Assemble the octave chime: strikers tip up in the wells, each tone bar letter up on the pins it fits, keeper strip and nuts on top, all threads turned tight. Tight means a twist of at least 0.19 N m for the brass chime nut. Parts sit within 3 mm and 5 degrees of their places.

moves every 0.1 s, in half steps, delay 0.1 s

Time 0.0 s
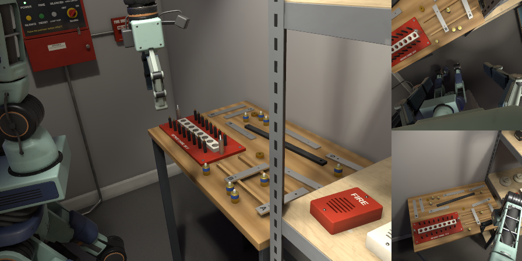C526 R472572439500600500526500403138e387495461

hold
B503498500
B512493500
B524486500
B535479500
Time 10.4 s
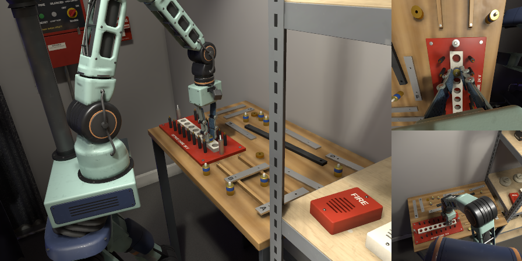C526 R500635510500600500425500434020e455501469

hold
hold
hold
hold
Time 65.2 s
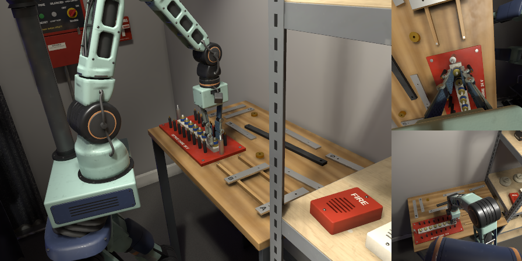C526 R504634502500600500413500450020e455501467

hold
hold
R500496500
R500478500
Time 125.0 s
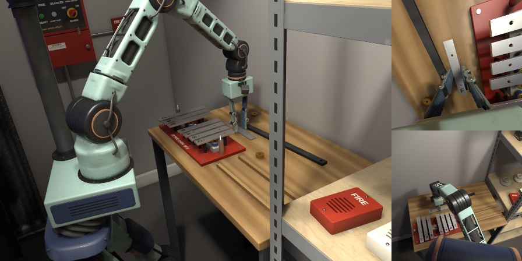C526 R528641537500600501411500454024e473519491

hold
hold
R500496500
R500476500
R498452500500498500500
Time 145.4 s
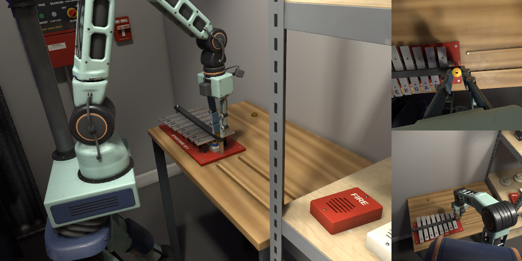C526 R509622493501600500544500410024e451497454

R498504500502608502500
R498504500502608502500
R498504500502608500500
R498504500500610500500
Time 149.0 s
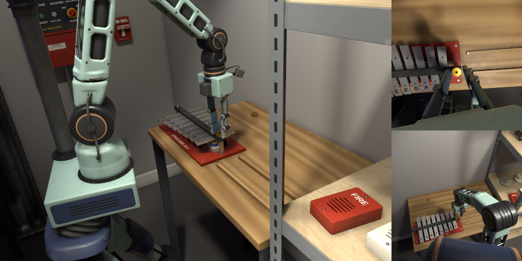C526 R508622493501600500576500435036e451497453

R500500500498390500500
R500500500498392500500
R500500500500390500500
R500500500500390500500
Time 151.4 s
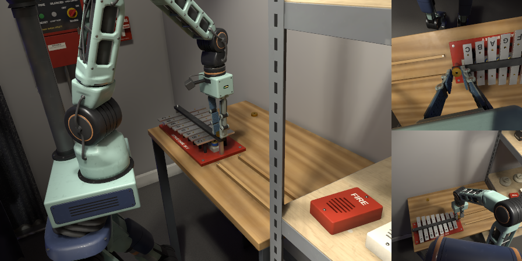C526 R508622493500600500456500590025e459499443

R500500500500608500500
R500500500500610500500
R500500500502608500500
R500498500502608500500
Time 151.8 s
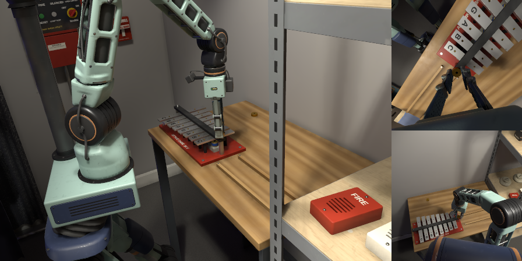C526 R508622493500600500535500594025e456498447

R500498498500610500500
R500498498500612500500
R500498498500610500500
R500498498500608500500
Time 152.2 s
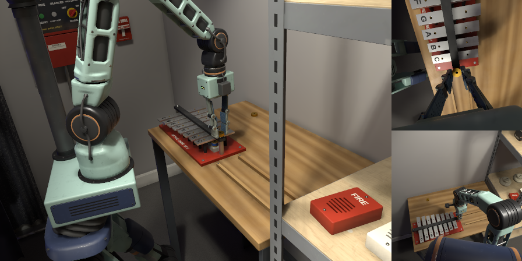C526 R508622493500600501593500538025e454498450

R500498498500610500500
R500498498500612500500
R500498498500610500500
R500498498500608500500
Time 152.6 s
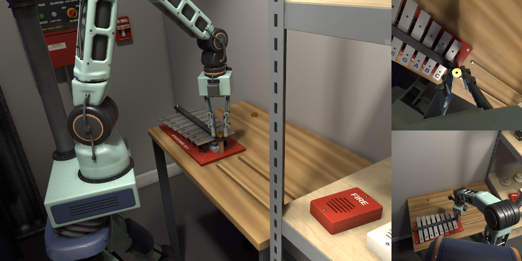C526 R509622493500600501591500458025e453498452

R498498498500610500500
R498498498500608500500
R498498498500610500500
R498498498500610500500
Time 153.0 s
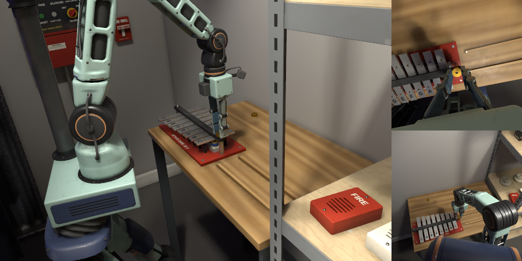C526 R509622493501600500531500405025e452497454

R498498498502610500500
R498498498502610500500
R498498500502608500500
R498498500500608500500
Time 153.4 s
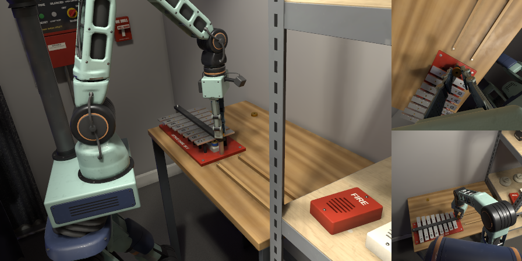C526 R509622493500600500451500413025e451497455

R498498500500608500500
R498498500502610500500
R498498500502610500500
R498498500502610500500
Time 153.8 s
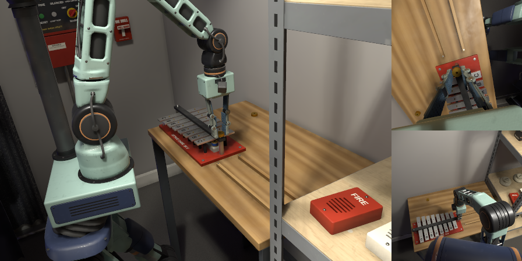C526 R509622493500600500403500476025e450497456

R498498500500610500500
R500498500500608500500
R500498500500610500500
R500498500502602500500
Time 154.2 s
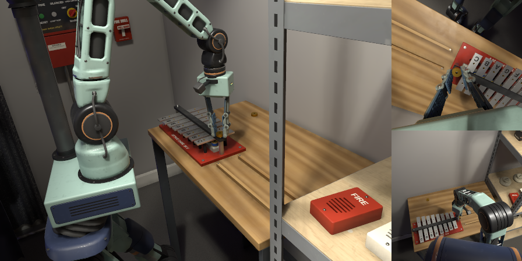C526 R508623493500600500417500555025e450497457

R500498500502564500500
R500498500500524500500
hold
hold
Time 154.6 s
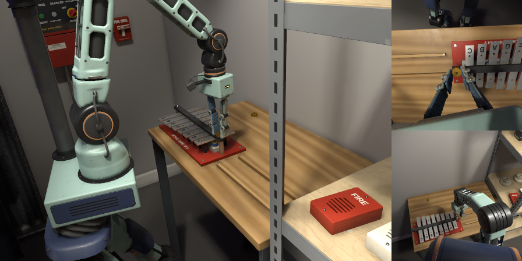C526 R508623493500600500436500577025e449497458

hold
hold
R500496500
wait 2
R500496500500488500511
R500498500500472500500
R500500498500440500500
R500502498500408500500
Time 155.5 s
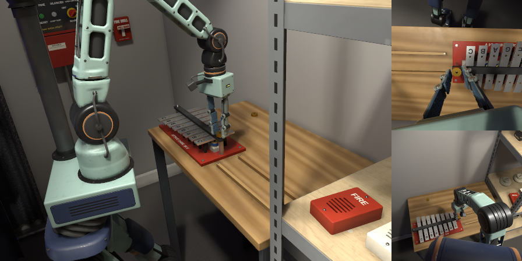C526 R508622493500600500428500570036e449497457

R500500500500392500500
R500500500500390500500
R500500500498392500500
R498500500498390500500
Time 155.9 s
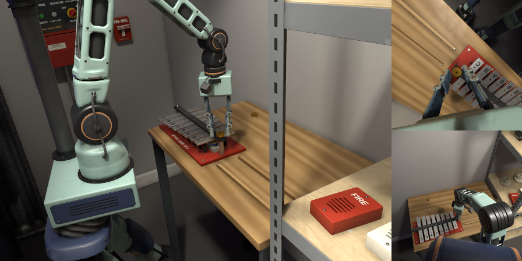C526 R509622493500600500400500492036e450497456

R500500500500390500500
R500500500500390500500
R500500500500392500500e506500488
R500500500500390500500
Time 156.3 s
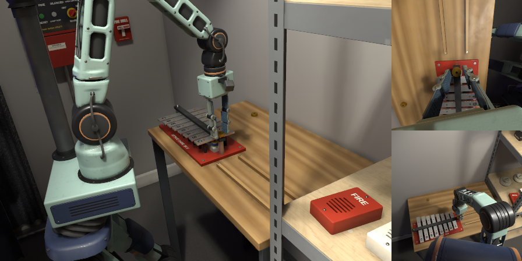C526 R508622493500600500438500421036e451497455

R500500498500390500500
R500502500498390500500
R500500500498390500500
R500500502500392500500
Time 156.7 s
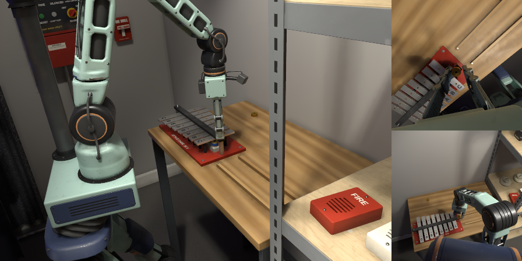C526 R508622493500600500515500401036e452497454

R500500500500390500500
R500500500498390500500
R500500500498390500500
R500500500500390500500
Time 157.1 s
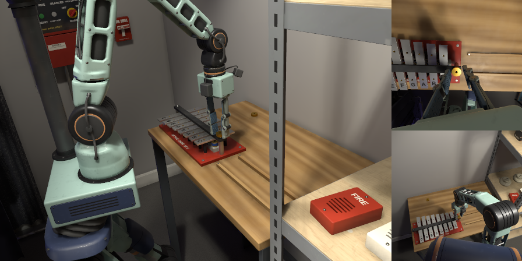C526 R508622493500600500583500444036e453497452

R500500500500390500500
R500500500500392500500
R500500500500390500500
R500500500498392500500
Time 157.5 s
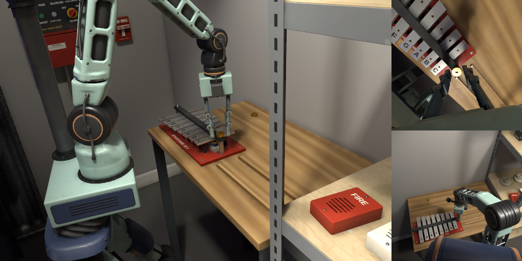C526 R508622493500600501599500513036e453498451

R500500500498390500500e510502484
R500500500500390500500
R500500498500390500500
R500500500500392500500
